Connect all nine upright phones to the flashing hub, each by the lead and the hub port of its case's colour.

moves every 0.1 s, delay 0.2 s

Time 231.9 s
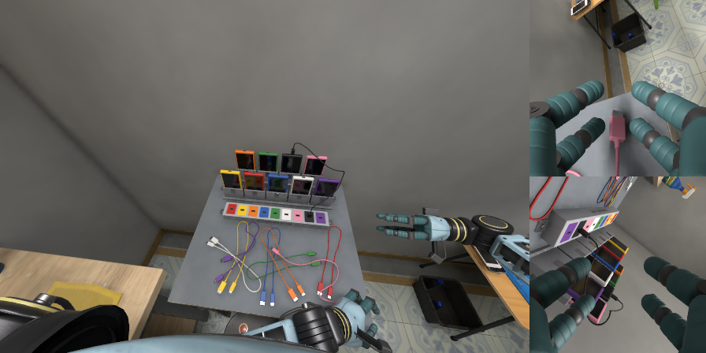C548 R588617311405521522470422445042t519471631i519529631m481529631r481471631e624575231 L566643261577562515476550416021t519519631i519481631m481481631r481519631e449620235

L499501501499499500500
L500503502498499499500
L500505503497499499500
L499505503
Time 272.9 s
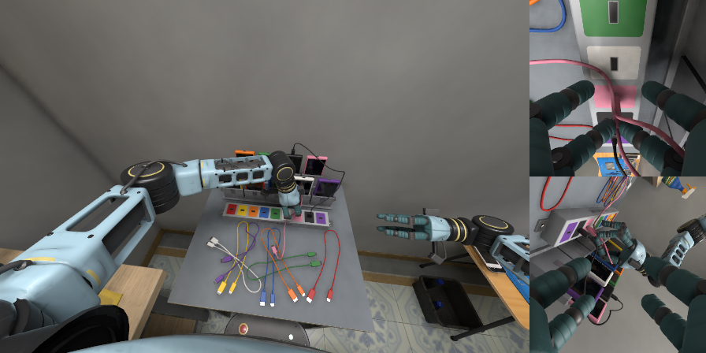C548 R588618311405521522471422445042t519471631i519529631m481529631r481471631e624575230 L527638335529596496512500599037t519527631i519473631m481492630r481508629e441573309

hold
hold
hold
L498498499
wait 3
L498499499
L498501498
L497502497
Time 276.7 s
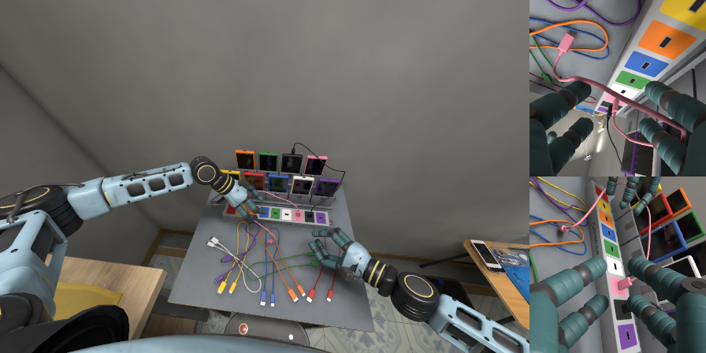C548 R535626303436531570534430563016t519484631i519516631m481516631r481484631e620581213 L488627330567574497479523595043t519530631i519471631m481470631r481529632e392571286

R450519494479526525500 L427491490486488482500
R455519495481526527500e432557470 L428491491486489482500
R461520497482526527500e422546460 L428490492485489482500
R469522500484527528500e416533455 L428488493485490481500
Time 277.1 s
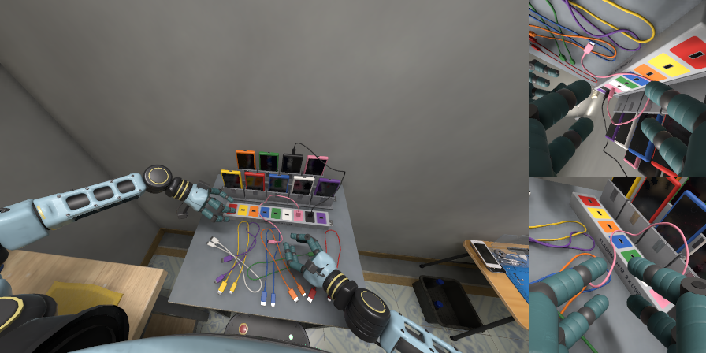C548 R519632302450533580570461560016t519484631i519516631m481516631r481484631e604601210 L464624327581559497473542586043t519530631i519471631m481470631r481530631e380565269

R479522501486524525500e422519460 L433487496485491482500
R488519501491517518500e443509472 L447488498487493484500
R495515501495510510500e466503484 L462489500489495487500
R498512501498505505500 L473491501490496489500e501506499
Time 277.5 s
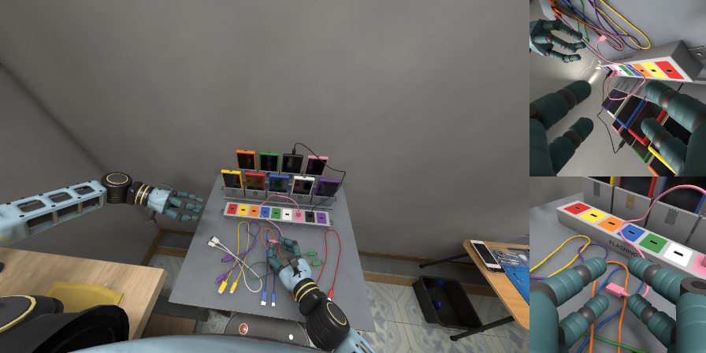C548 R511640303463534586591493541016t519484631i519516631m481516631r481484631e580610197 L443620326591541498475561575043t519530631i519471631m481470631r481530631e378560262

R500510502499503503500 L476491502491497490500e501512496
R499509501499502503500 L476493502491497490500e502519496
R499506500 L479497507492497490500e505527499
L484500512492497491500e509532503
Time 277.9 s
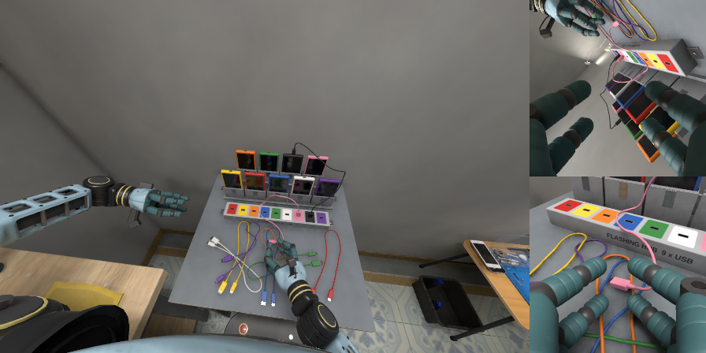C548 R510643303466534587593499537016t519484631i519516631m481516631r481484631e573610194 L433617326596529498480572566043t519530631i519471631m481470631r481530631e377563261

L491502511
hold
L501500501499499499500
hold
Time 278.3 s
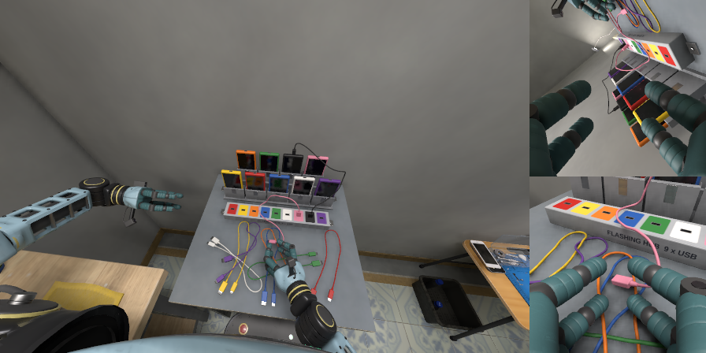C548 R510645303466535587593500536016t519484631i519516631m481516631r481484631e572610194 L429617330598521498484578560043t519530631i519471631m481470631r481530631e380572262

L501499499
hold
hold
hold
hold
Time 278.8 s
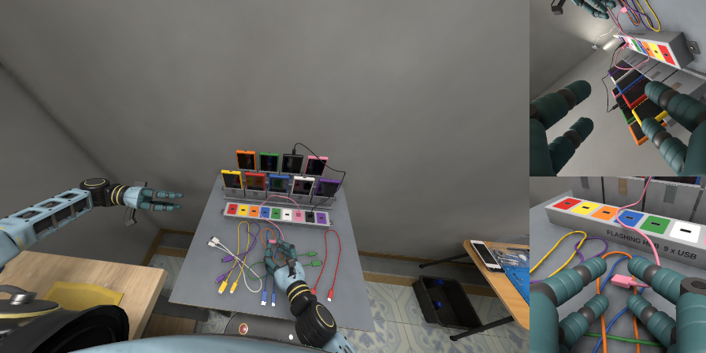C548 R510645303466535587593500536016t519484631i519516631m481516631r481484631e572610194 L429617330598521499484578560043t519530631i519471631m481470631r481530631e380572262

R503500499 L503499498
hold
hold
hold
hold
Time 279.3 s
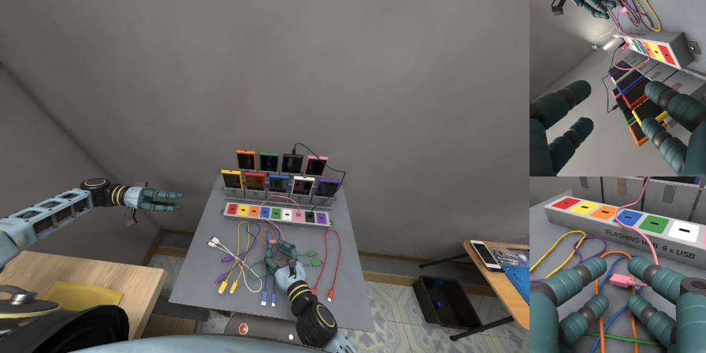C548 R510645303466535587593500536016t519484631i519516631m481516631r481484631e573610194 L430617330598521499484578560043t519530631i519471631m481470631r481530631e380572262

R500486499500499500500
R499473500499496499500
R496466503496486496500
R493468506494476494500
R494479506493473493500e581486596
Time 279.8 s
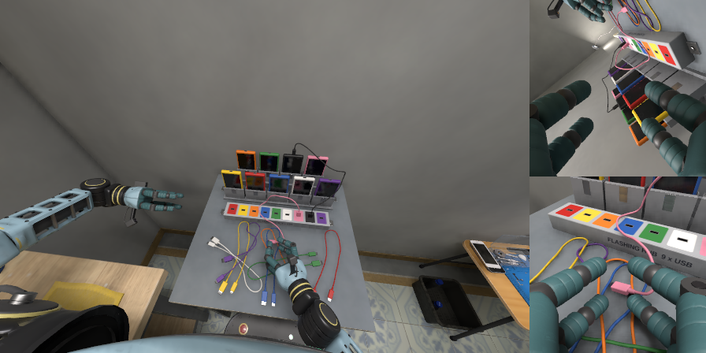C548 R510638304462536585591500541016t519484631i519516631m481516631r481484631e581611200 L430617330598521499484578560043t519530631i519471631m481470631r481530631e380572262

R496488506495477495500e573470603
R501496506496482496500e562454604
R504500507496485496500e548440600
R507501507496486496500e534431592
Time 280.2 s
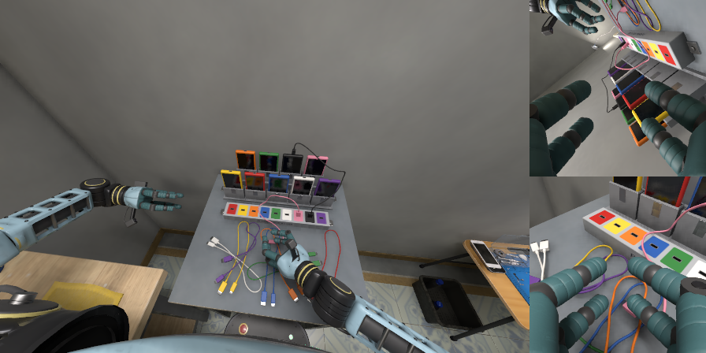C548 R506632305443543570577497564016t519484631i519516631m481516631r481484631e605604232 L430617330598521499484578560043t519530631i519471631m481470631r481530631e379571262

R509502509496486496500e521425582 L501499499
R510504512496481496500e511420571
R511506515496475496500e503423557
R511510516496469496500e496437543
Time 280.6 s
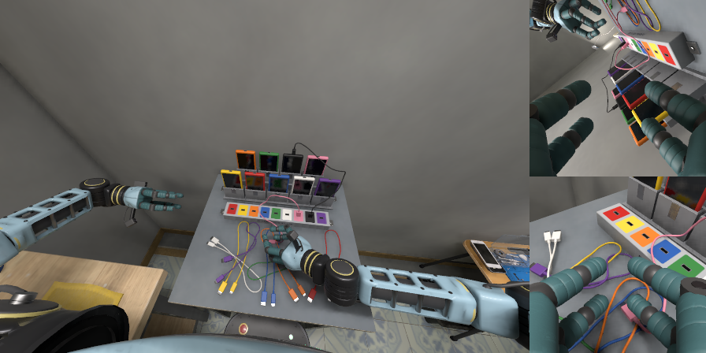C548 R507632307434547558565497576016t519484631i519516631m481516631r481484631e614582260 L430617330598521499484578560043t519530631i519471631m481470631r481530631e380571262

R509517513495464496500
R506524508496466497500
R503528503497474498500e488509511
R500525499498485499500e490519504
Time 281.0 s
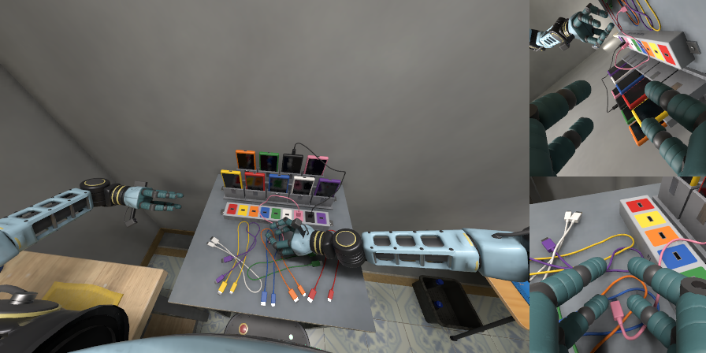C548 R509637311419552529533499594016t519484631i519516631m481516631r481484631e612567271 L430617330598521499484578560043t519530631i519471631m481470631r481530631e380571262

R499516498
hold
hold
hold
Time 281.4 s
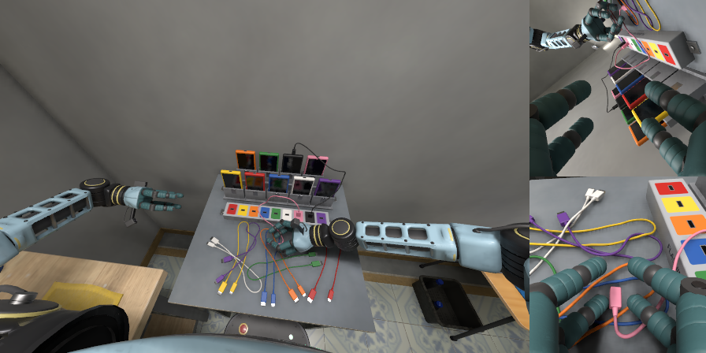C548 R508644311417553517520500598016t519484631i519516631m481516631r481484631e610571272 L430617330598521499484578560043t519530631i519471631m481470631r481530631e380571262

R501500499
hold
hold
hold
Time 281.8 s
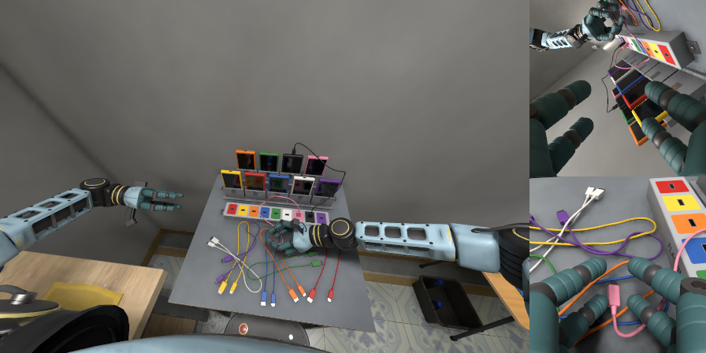C548 R508644311417553517520500598016t519484631i519516631m481516631r481484631e610571272 L430617330598521499484578560043t519530631i519471631m481470631r481530631e380571262

hold
R499500498500499500500
R497500498500497500500
R496501497500496500500
R495501497500496500500e496507501
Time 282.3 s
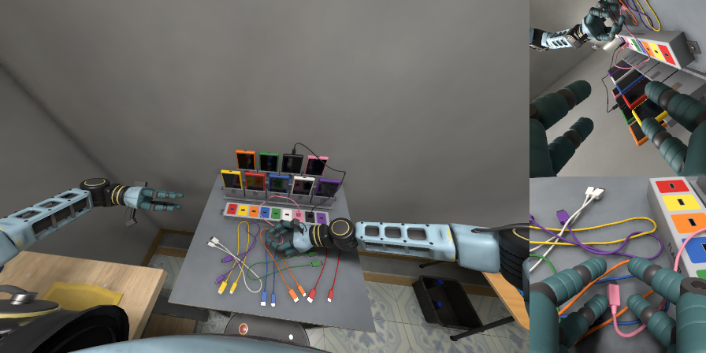C548 R508644311417553516520500598016t519484631i519516631m481516631r481484631e609572272 L430617330598521499484578560043t519530631i519471631m481470631r481530631e380571262

R496503498e497508500
R497504499e498508499
R499505499e498508498
R500505499
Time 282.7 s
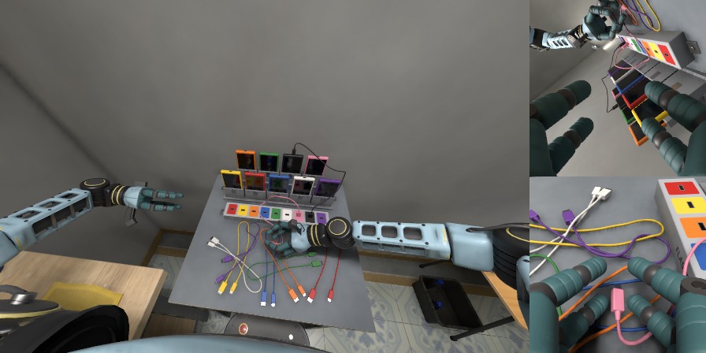C548 R507645311416553513516500599016t519484631i519516631m481516631r481484631e608573272 L430617330598521499484578560043t519530631i519471631m481470631r481530631e380571262

R501504499
R501504499
R501502499
hold
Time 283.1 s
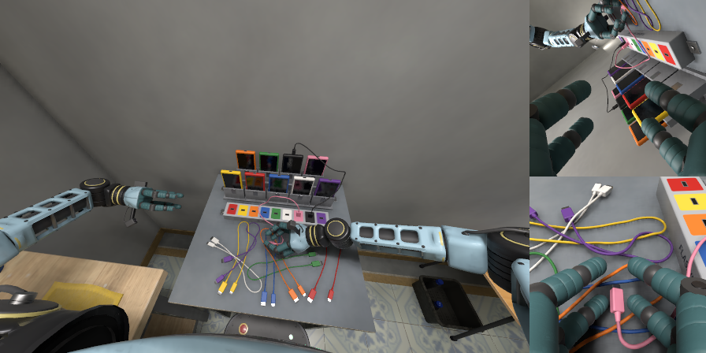C548 R506647311416553513515500599016t519484631i519516631m481516631r481484631e608576272 L430617330598521499484578560043t519530631i519471631m481470631r481530631e380571262

hold
hold
Rt500501500i500499500m500485496r500515496
Rm500482493r500518493
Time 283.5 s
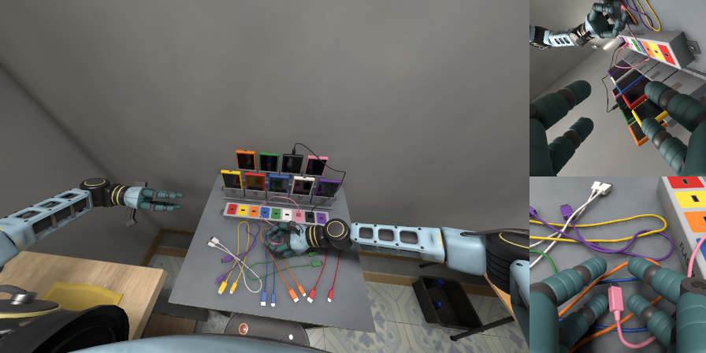C548 R506647311416553513516500599016t519484631i519516631m481516631r481484631e608576271 L430617330598521499484578560043t519530631i519471631m481470631r481530631e380571262

hold
Rm500478488r500522488
Rm500479488r500522488
Rm500479487r500521488
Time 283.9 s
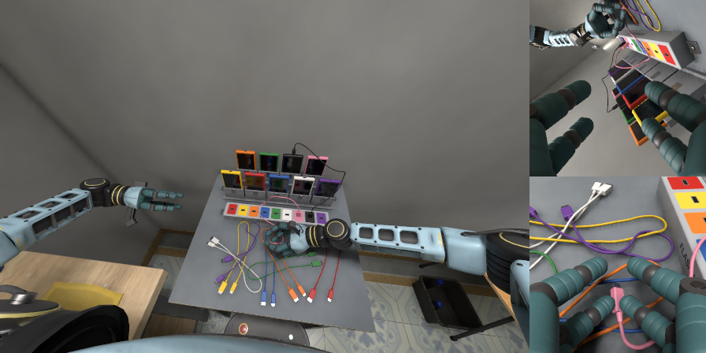C548 R506647311416553513516500599014t519484631i519515631m481508629r481491629e608576272 L430617330598521499484578560043t519530631i519471631m481470631r481530631e380571262

hold
hold
Rr500521488
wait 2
R500501499m500489494r500511495
R500500499m500499500r500499500
Rt500498500i500502500m500502500r500498500
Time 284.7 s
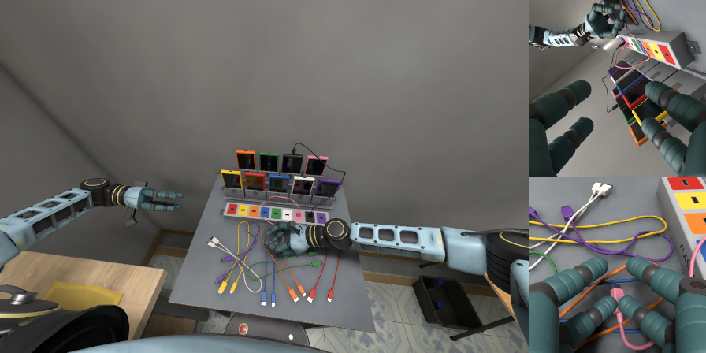C548 R506647311416553513516500599014t519485631i519515631m481508629r481492629e608576272 L430617330598521499484578560043t519530631i519471631m481470631r481530631e380571262

Rt500497500i500503500m500503500r500497500
R500499499
R500498499
R500493499
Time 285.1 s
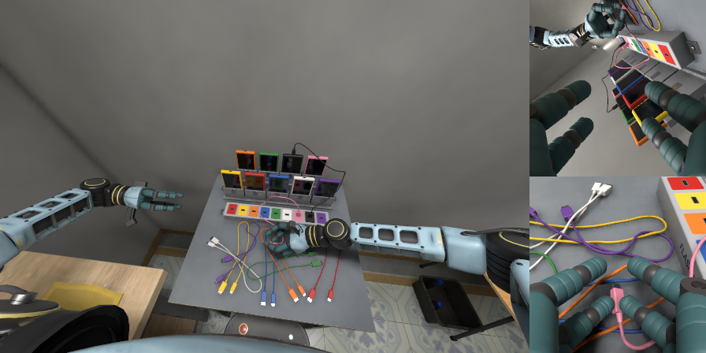C548 R506647311416553513516500599018t519483631i519517631m481510629r481489629e608575272 L430617330598521499484578560043t519530631i519471631m481470631r481530631e380571262

R500489499
R501490499m500504501r500498501
Rm500505502r500496502
Rm500506502r500495502
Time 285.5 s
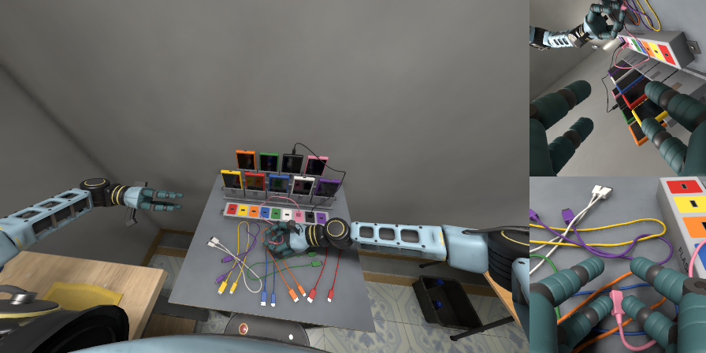C548 R506645311416553513516500599020t519482631i519518631m481511629r481488629e608573272 L430617330598521499484578560043t519530631i519471631m481470631r481530631e380571262

hold
Rm500503501r500497501
hold
R501500499500499502500
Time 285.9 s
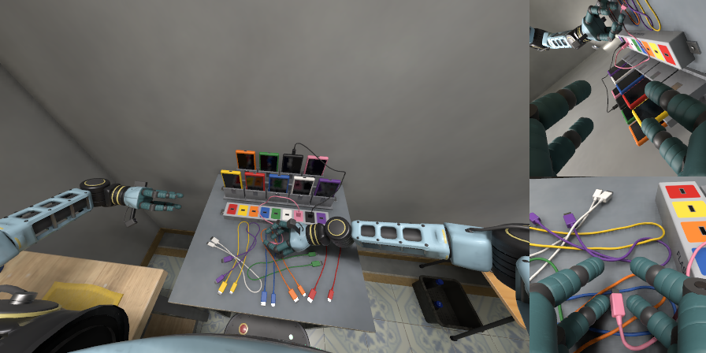C548 R506644310416553513516500599020t519482631i519518631m481516631r481484631e609573272 L430617330598521499484578560043t519530631i519471631m481470631r481530631e380571262

R502500499500497506500r500499500
R503501499501496509500
R505502499502495511500
R505502499502495512500e499535474
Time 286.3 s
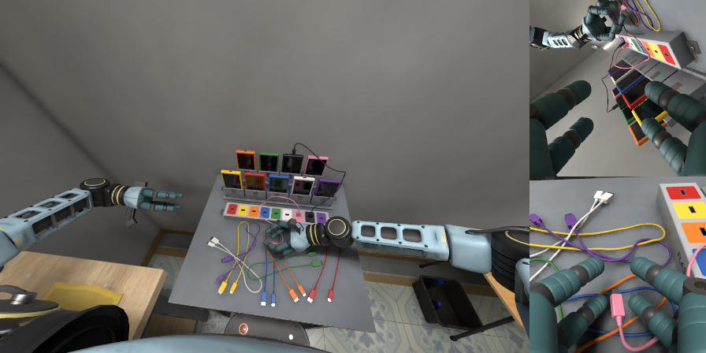C548 R506644310414550511514501599020t519482631i519518631m481517631r481482631e609578269 L430617330598521499484578560043t519530631i519471631m481470631r481530631e380571262

R505502499502495513500e496534475
R504503498501496511500e494530479
R502504498e494520486
R501505499e495512493
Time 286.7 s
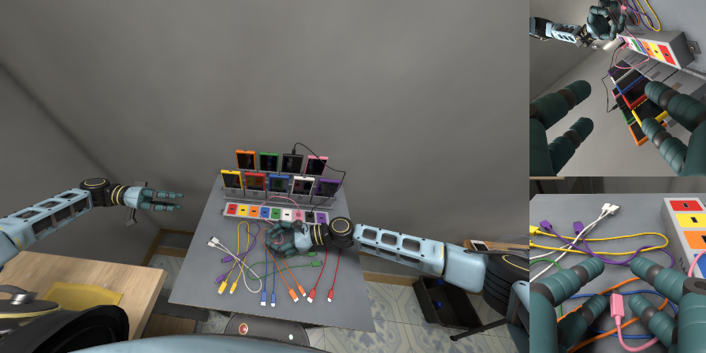C548 R507644310408538507507501600020t519482631i519518631m481517631r481482631e608588261 L430617330598521499484578560043t519530631i519471631m481470631r481530631e380571262

R500506499
R500505499
R500505499
hold
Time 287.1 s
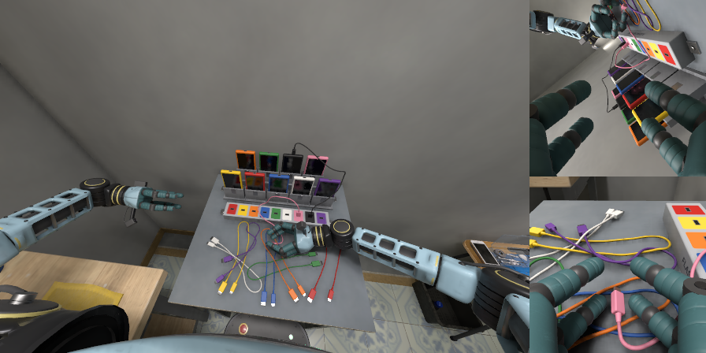C548 R507646310406534505506501600020t519482631i519518631m481517631r481482631e607592259 L430617330598521499484578560043t519530631i519471631m481470631r481530631e380571262

hold
R501500499
hold
hold
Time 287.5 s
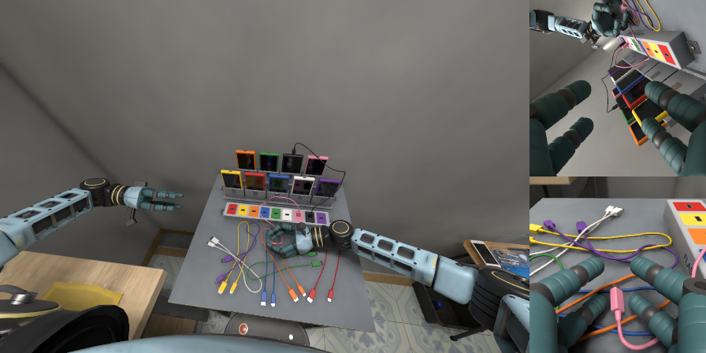C548 R507647310406534505506501600020t519482631i519518631m481517631r481482631e607592259 L430617330598521499484578560043t519530631i519471631m481470631r481530631e380571262

Rt500492500i500509500m500484496r500517496
hold
Rt500493500
Rm500483493r500517493
Rm500480491r500521490
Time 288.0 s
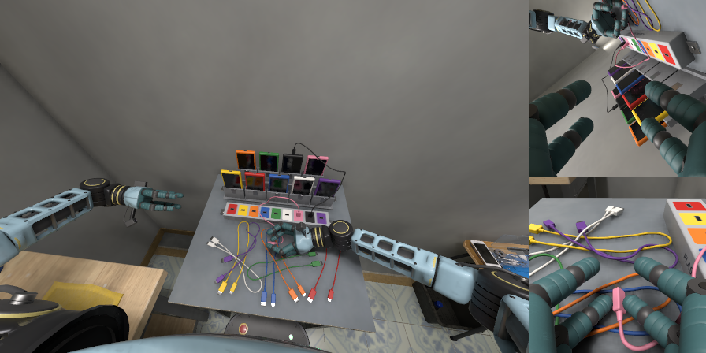C548 R507647310406534506506501600033t519475631i519525631m481511630r481489631e607592259 L430617330598521499484578560043t519530631i519471631m481470631r481530631e380571262

hold
hold
Rm500480490r500519490
hold
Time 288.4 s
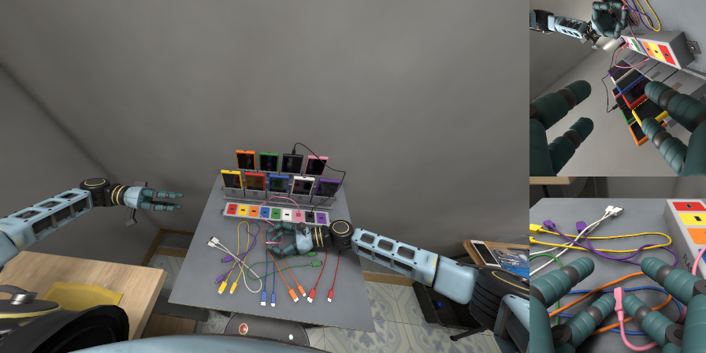C548 R507647310406534506506501600037t519473631i519527631m481511631r481491630e607592259 L430617330598521499484578560043t519530631i519471631m481470631r481530631e380571262

hold
R486498498
R471495498
R453488497
R446480498502499500500
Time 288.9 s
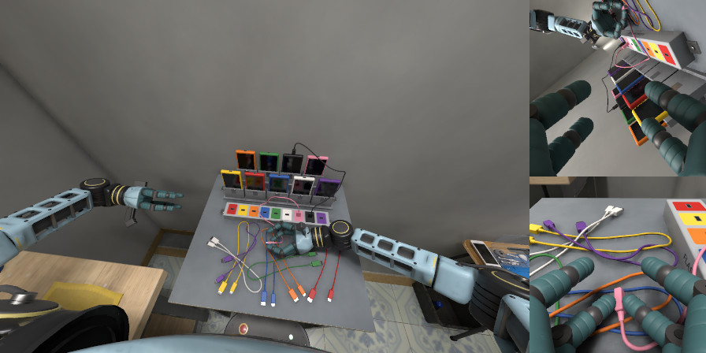C548 R505647310406534506506501600037t519473631i519527631m481511631r481491630e605593261 L430617330598521499484578560043t519530631i519471631m481470631r481530631e379571262

R458466498508497497500e489482530
R479455499516493494500e503465530
R498453501526489491500e511454527
R507458503532485489500
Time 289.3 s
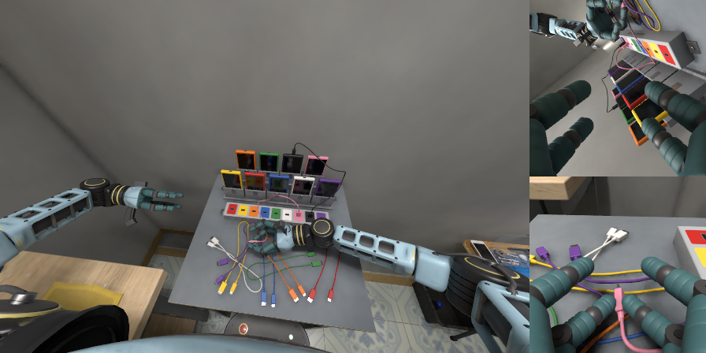C548 R490639310407536505504496600037t519473631i519527631m481511631r481491630e601589270 L430617330598521499484578560043t519530631i519471631m481470631r481530631e380571262

R511464507535481488500
R513469511536479487500
R515472515535478487500
R517474518535477488500e503474507
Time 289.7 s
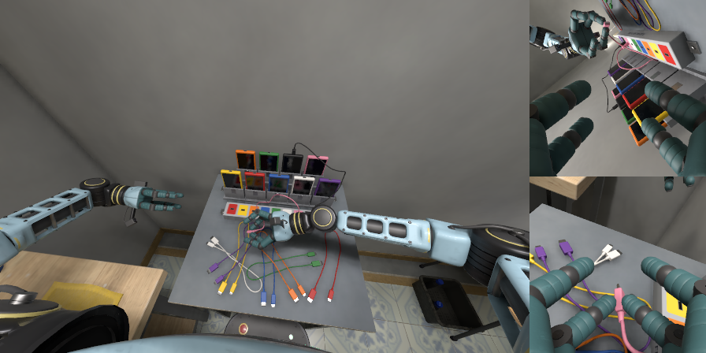C548 R491626311411546504484462591037t519473631i519527631m481510631r481491630e604574276 L430617330598521499484578560043t519530631i519471631m481470631r481530631e379571262

R519475520534476488500
R521476523534475488500
R523477525533474488500
R525478528532473488500
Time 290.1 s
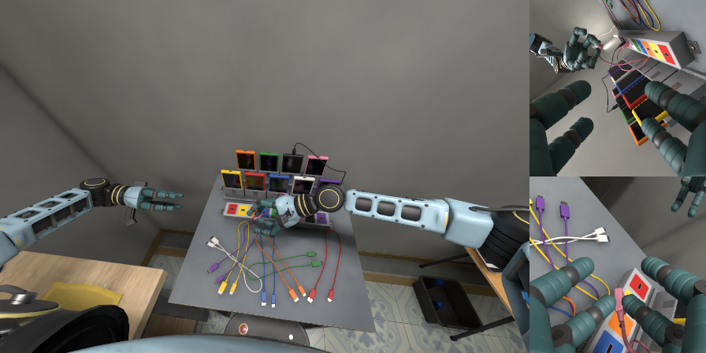C548 R497617318418557502456434561037t519473631i519527631m481510631r481491630e606566278 L430617330598521499484578560043t519530631i519471631m481470631r481530631e380571261

R527478530531472488500
R528478531530471488500
R529478533529470489500e491487510
R530479534528469489500e490485511
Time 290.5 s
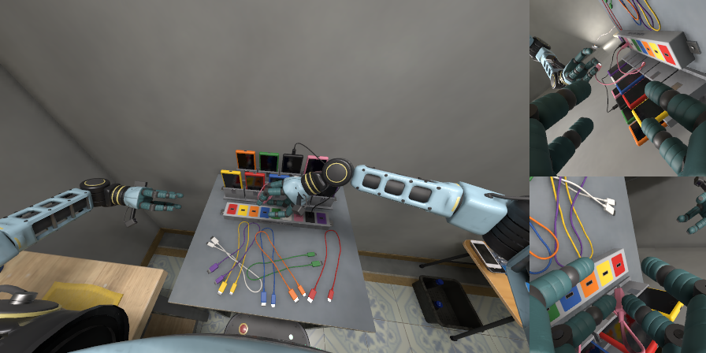C548 R505610327426568501433427517037t519473631i519527631m481510631r481491630e605562279 L430617330598521499484578560043t519530631i519471631m481470631r481530631e380571261

R532480535527467489500
R533480536526466489500
R534480537525466489500
R535481538524465489500
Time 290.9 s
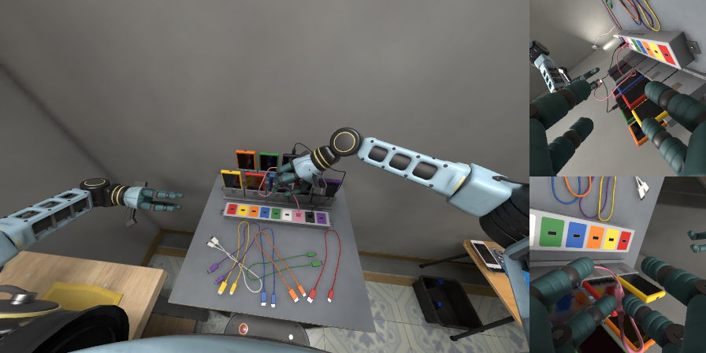C548 R516604339436577498428439468037t519473631i519527631m481510631r481491630e601558283 L430617330598521499484578560043t519530631i519471631m481470631r481530631e379571261

R536482538523464489500
R537483538522464490500
R538486537521463490500e469486517
R540489536520463490500e464484518
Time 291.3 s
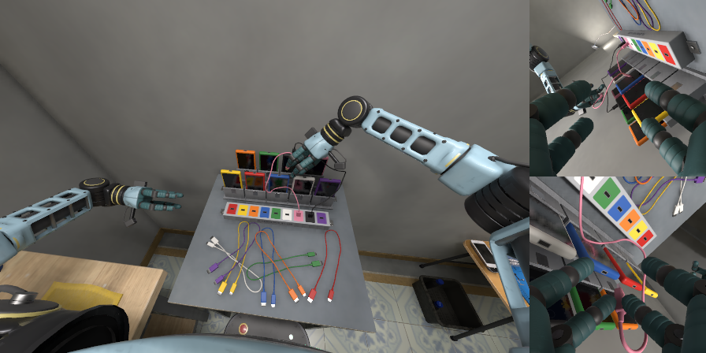C548 R528597352447585496444461427037t519473631i519527631m481510631r481491630e594554288 L430617329598521499484578560043t519530631i519471631m481470631r481530631e379571261

R545494535517466491500
R548500531514471492500
R546507521509481495500
R539512512505490497500
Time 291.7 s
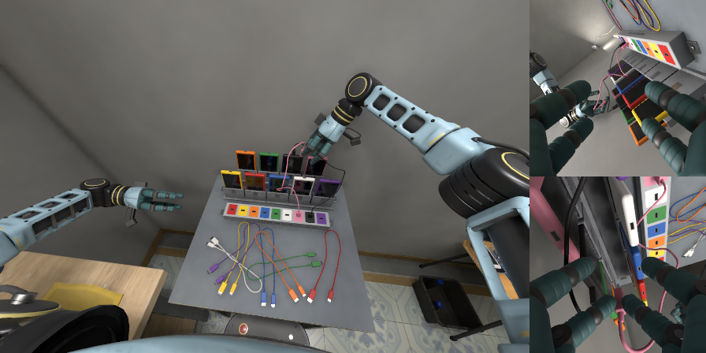C548 R542595365457590495477484404037t519473631i519527631m481510631r481491630e582550293 L430618329598521499484578560043t519530631i519471631m481470631r481530631e380571261

R526510504
hold
R507504500t500495500
Rt500493499
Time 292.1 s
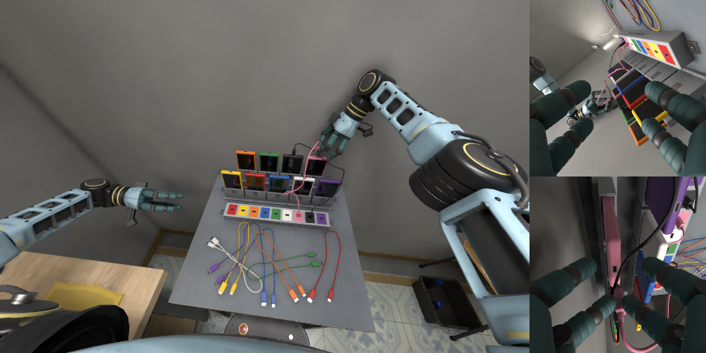C548 R553598370461592495489490401035t519476631i519527631m481510631r481491630e575550296 L430617330598521499484578560043t519530631i519471631m481470631r481530631e380572262

Rt500491499
Rt500488499
R503502501t500486499
Rt500485499
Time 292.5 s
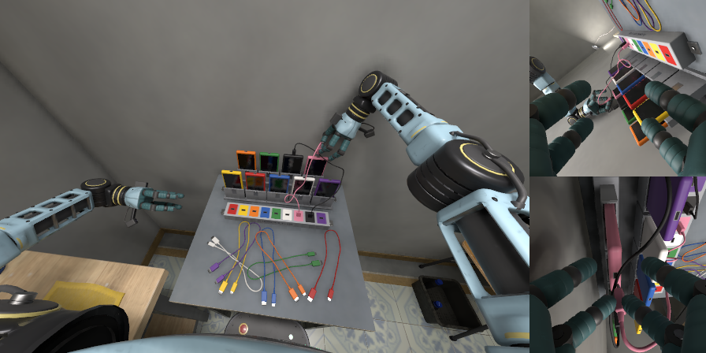C548 R554598370461592496489491401035t519475631i519527631m481510631r481491630e575551297 L430617330598521499484578560043t519530631i519471631m481470631r481530631e380572263

hold
hold
R504501501
R503501499
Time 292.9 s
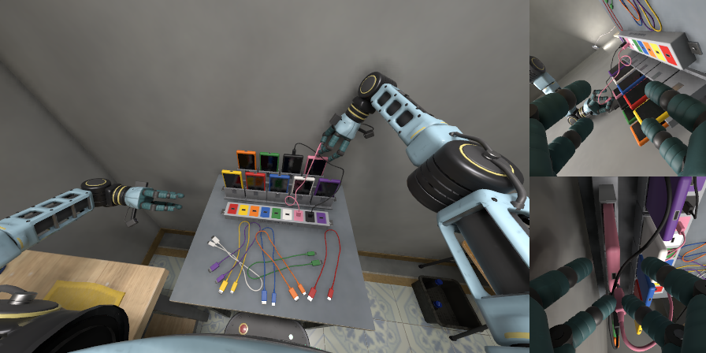C548 R554598370461592496489491401039t519472631i519527631m481510631r481491630e576551297 L430617330598521499484578560043t519530631i519471631m481470631r481530631e381572263

R502500497
R501500494
R500499493
Rt500495500
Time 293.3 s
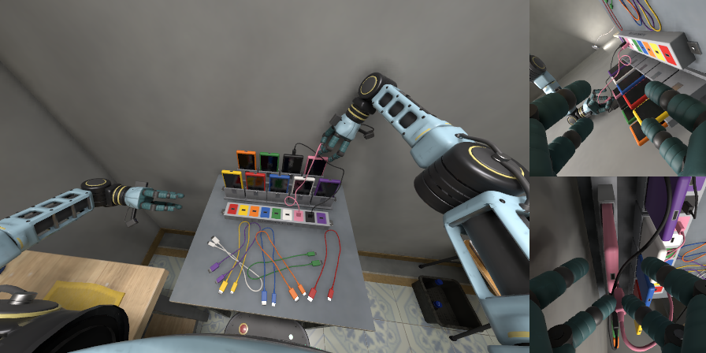C548 R553598369461592496489491401043t519467630i519527631m481510631r481491630e581552295 L430617330598521499484578560043t519530631i519471631m481470631r481530631e380572262

Rt500501500
R500499497t500505500
Rt500503500
hold
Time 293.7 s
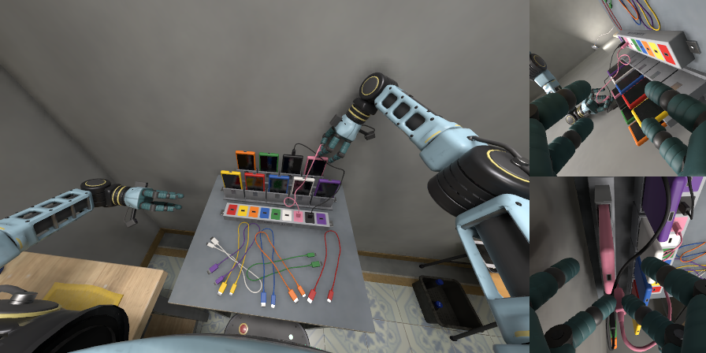C548 R553598367461592495489490401048t519463630i519527631m481510631r481491630e583552293 L430618329598521499484578560043t519530631i519471631m481470631r481530631e380571261

hold
hold
R501500497
hold
hold
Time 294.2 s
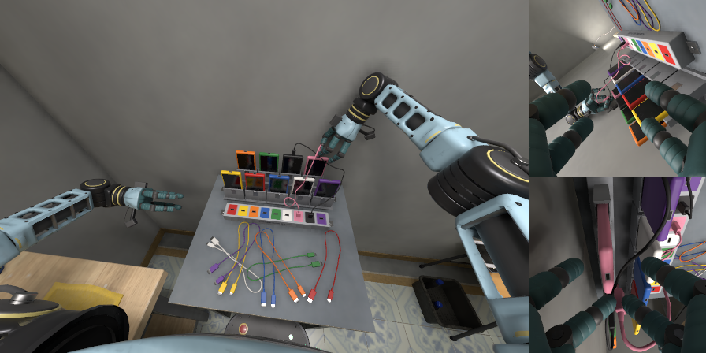C548 R553598367461592495489490401045t519465630i519527631m481510631r481491630e583552293 L430618329598521499484578560043t519530631i519471631m481470631r481530631e380571261

hold
R501500498500503499500
R501501498501506498500
R501502497502510498500
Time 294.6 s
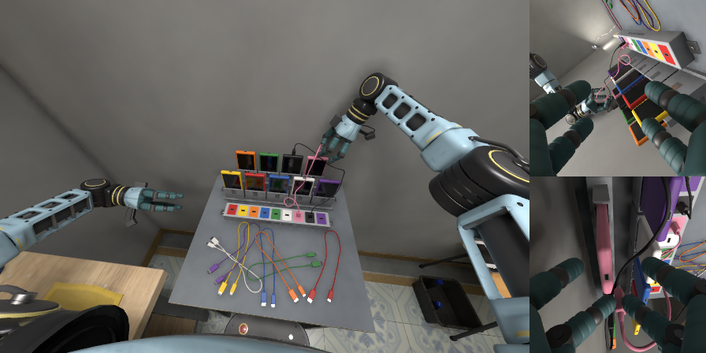C548 R553598366461592495488490401045t519465630i519527631m481510631r481491630e584552293 L430618329598521499484578560043t519530631i519471631m481470631r481530631e380571261

R502502498502513498500
R503501498502515498500e518498492 Le500502501
R503500499502515498500
R503500499502513499500
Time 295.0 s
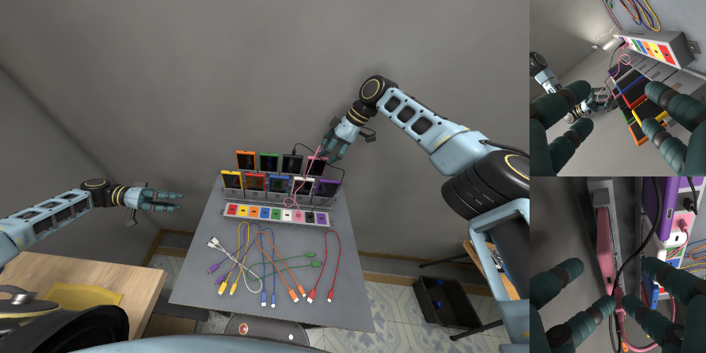C548 R553599367464593502475493404045t519465630i519527631m481510631r481491630e590552290 L430617329598521499484578560043t519530631i519471631m481470631r481530631e380571261

R503500500502510499500
hold
R502499499501503500500
hold
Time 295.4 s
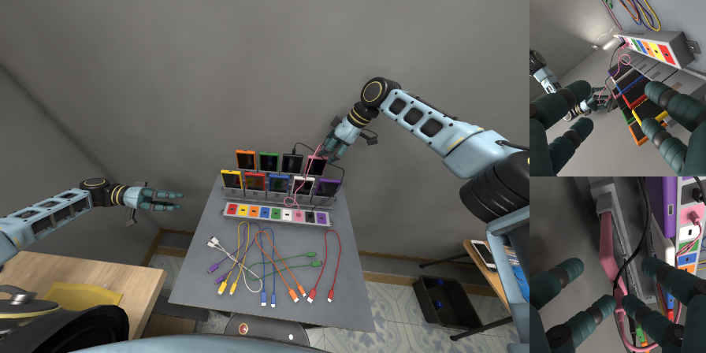C548 R554599367466594509463495407045t519465630i519527631m481510631r481491630e593551288 L430617329598521499484578560043t519530631i519471631m481470631r481530631e379571261

hold
hold
R501498499
R501496500500500499500
R501493500
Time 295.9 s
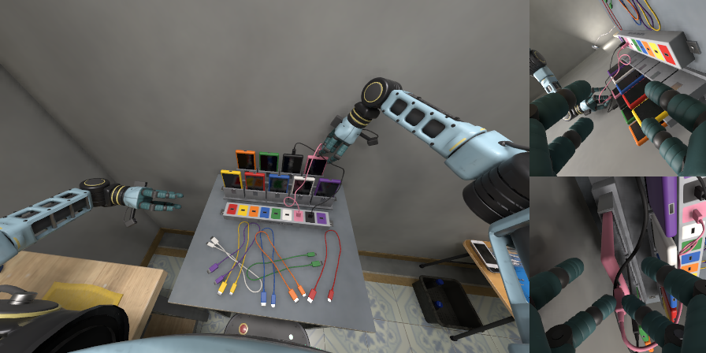C548 R554599367466594509462495408045t519465630i519527631m481510631r481491630e594551288 L430617329598521499484578560043t519530631i519471631m481470631r481530631e379571261

R501491500
R501492500499500499500
R501493499
hold
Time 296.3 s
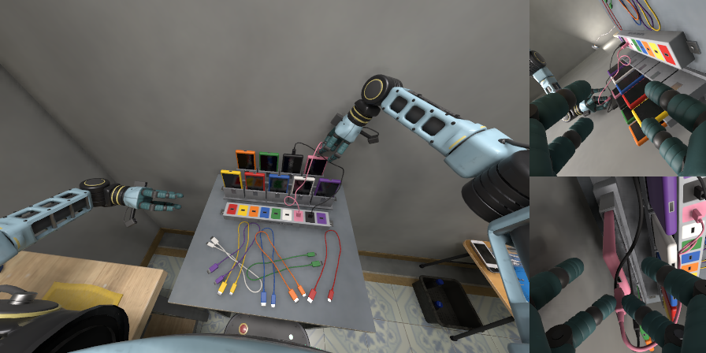C548 R554596368467594509461496408045t519465630i519527631m481510631r481491630e593549289 L430617329598521499484578560043t519530631i519471631m481470631r481530631e379571261

hold
hold
hold
R501500499
